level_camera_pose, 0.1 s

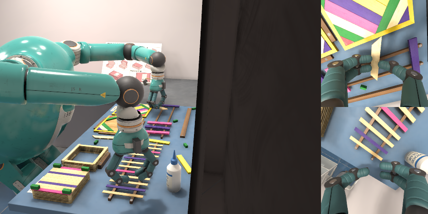R -69 402 556, 1 100 1, 88 -1 48, 20, tips 0 -19 129, 12 18 131, -12 18 131. L -13 437 1188, 0 100 0, 58 0 81, 12, tips 0 16 130, 12 -13 131, -12 -13 131. Base. Camera 1272, 0 34 94, 100 0 0
R483600389501600501588499548020t500500500i500500500m500500500 L497609547500600500558500581012t500500500i500500500m500500500 B500500500

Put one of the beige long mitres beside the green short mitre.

Ri500499500 L485608542499600501588500547000t500497498i500503499m500502499
